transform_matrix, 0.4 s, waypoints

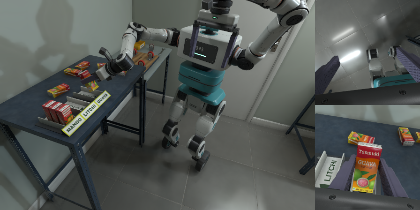R 657 -345 117, 29 -80 -53, -94 -34 -1, 49. L 412 157 313, 0 0 -100, 0 -100 0, 128. Base. Camera 1059 399 573, -64 -46 -61, -62 78 6
right matrix: 0.174 -0.941 0.289 0.657 -0.499 -0.338 -0.798 -0.345 0.849 -0.006 -0.529 0.117; gripper: 0.049
left matrix: 1.000 0.001 0.001 0.412 0.001 -1.000 -0.001 0.157 0.001 0.001 -1.000 0.313; gripper: 0.128
base: 0.000 0.000 0.000

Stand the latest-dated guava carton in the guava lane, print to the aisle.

right matrix: 0.084 -0.942 0.326 0.660 -0.202 -0.336 -0.920 -0.357 0.976 0.012 -0.219 0.113; gripper: 0.048
